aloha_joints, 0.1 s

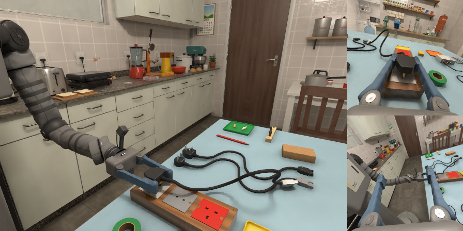R joints 3 34 35 131 -94 104 -55, 361 -244 350, 28 95 -14, 93 -30 -19, 124. L joints 9 7 -32 93 5 -9 12, 624 -31 62, 86 -52 -2, -52 -86 2, 44. Camera 696 -437 380, -8 94 -33, 100 9 -1
[0.163, 0.127, -0.558, 1.616, 0.084, -0.161, 0.207, 0.36, 0.055, 0.598, 0.606, 2.286, -1.635, 1.823, -0.958, 1.00]

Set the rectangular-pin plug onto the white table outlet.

[0.168, 0.129, -0.564, 1.591, 0.087, -0.145, 0.208, 0.24, 0.055, 0.598, 0.604, 2.284, -1.635, 1.823, -0.959, 1.00]
